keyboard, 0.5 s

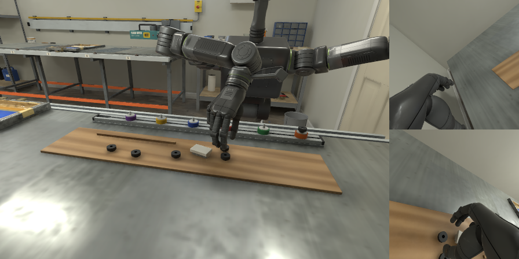R 93 274 530, 0 100 0, -59 0 -81, 47, tips 15 16 125, 24 78 125, 6 78 125, -10 40 66, -21 39 59. L 563 4 580, 0 100 0, 20 0 98, 96, tips 15 12 123, 21 -106 124, 4 -106 125, -13 -107 122, -28 -104 102. Base. Camera 337, 1 42 91, 100 -2 0

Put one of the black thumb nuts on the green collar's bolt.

R> f1 e1 z2
